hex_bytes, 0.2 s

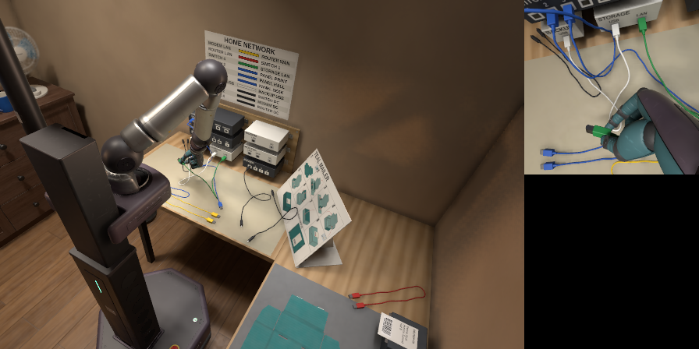R -287 868 1081, -78 62 5, 56 67 49, 0, tips 15 36 124, 16 56 126, 7 45 63, -10 42 56, -22 42 51. Base. Camera 997, 6 64 76, 100 -9 0

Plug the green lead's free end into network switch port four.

84F8317AB85C90F96AFFF800800800800800800800800800800800800800800800800800800
